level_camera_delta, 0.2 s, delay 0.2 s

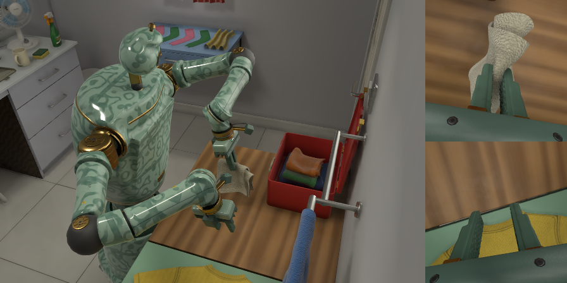R 1 874 725, 28 95 17, 90 -20 -39, 34. L 37 860 974, 23 97 -10, -38 -1 -93, 10. Base. Camera 1026, -2 61 79, 100 4 0

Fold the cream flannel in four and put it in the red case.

R500500500 L508485509500500500495 B500500500
